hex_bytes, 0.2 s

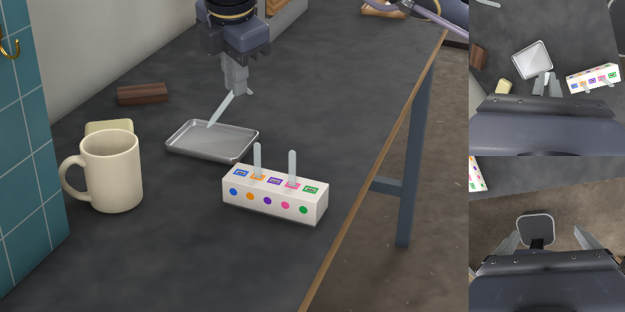R 308 295 946, 0 100 0, 46 0 89, 110. L -8 411 892, 3 97 25, 57 19 -80, 9. Camera 552, -1 51 86, 100 3 0

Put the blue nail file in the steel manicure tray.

80080080080080080000084A7758A27D9697921F1F
